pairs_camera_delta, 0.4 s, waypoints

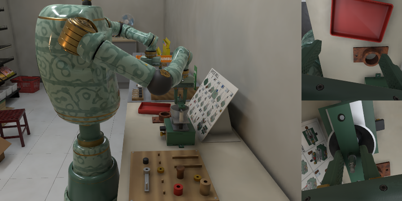R 137 3 1210, -1 94 34, -100 1 -4, 28. L 0 -136 1511, 0 94 34, 98 7 -20, 98. Base. Camera 1431, 0 -94 -34

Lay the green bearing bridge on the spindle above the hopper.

R: position x=+0 y=+10 z=+4 grip=-10 | L: position x=+0 y=+0 z=+0
